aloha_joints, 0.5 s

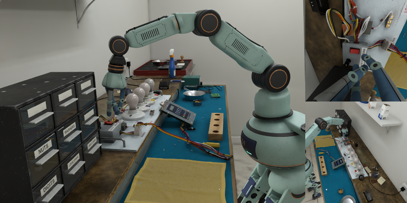R joints -4 38 62 -1 62 -132, 659 41 1054, 19 1 -98, -71 70 -13, 31, tips 0 26 137, 18 14 155, -20 11 155. Torso joints 286. Base. Camera 624 1166 1385, -11 -96 -27, -99 13 -4
[-0.063, 0.671, 1.075, -0.012, 1.083, -2.306, 0.22, 0.000, 0.026, 0.137, 0.018, 0.014, 0.155, -0.020, 0.011, 0.155, 0.286, 0.000, 0.000, 0.000]

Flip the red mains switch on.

[-0.063, 0.671, 1.075, -0.012, 1.082, -2.306, 0.07, 0.000, 0.009, 0.145, 0.013, 0.008, 0.122, -0.013, 0.007, 0.122, 0.286, 0.000, 0.000, 0.000]
